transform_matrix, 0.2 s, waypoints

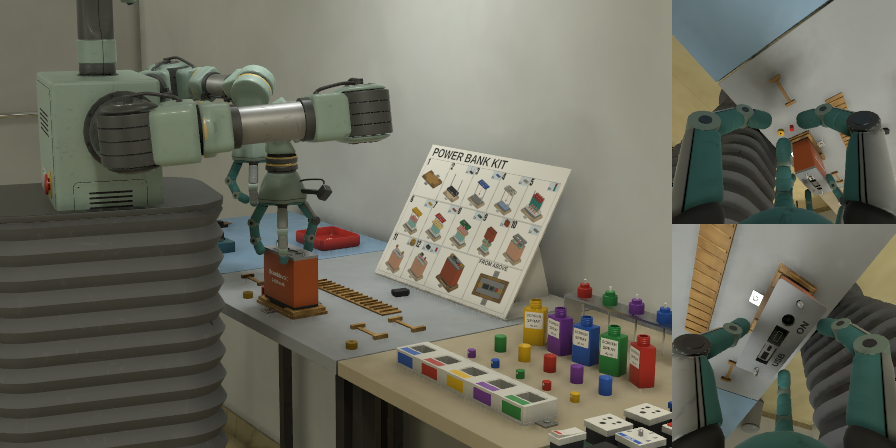R 357 37 114, 1 0 -100, -98 -21 -1, 85, tips 0 -51 147, 43 25 147, -43 25 147. L 367 272 159, 0 0 -100, 98 19 0, 31, tips 0 24 132, 20 -12 132, -20 -12 132. Base. Camera -219 -1910 577, 32 92 -20, 94 -33 -1
right matrix: 0.214 -0.977 0.012 0.357 -0.977 -0.214 0.003 0.037 0.000 -0.013 -1.000 0.114; gripper: 0.085; thumb: 0.000 -0.051 0.147; index: 0.043 0.025 0.147; middle: -0.043 0.025 0.147
left matrix: -0.194 0.981 -0.002 0.367 0.981 0.194 -0.003 0.272 -0.003 -0.002 -1.000 0.159; gripper: 0.031; thumb: 0.000 0.024 0.132; index: 0.020 -0.012 0.132; middle: -0.020 -0.012 0.132
base: 0.000 0.000 0.000

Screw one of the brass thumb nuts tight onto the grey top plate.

right matrix: 0.214 -0.977 0.001 0.358 -0.977 -0.214 0.004 0.029 -0.004 -0.001 -1.000 0.127; index: 0.043 0.026 0.147; middle: -0.044 0.025 0.147
left matrix: -0.291 0.957 -0.002 0.370 0.957 0.291 -0.005 0.260 -0.004 -0.004 -1.000 0.159; gripper: 0.030
base: 0.000 0.000 -0.001
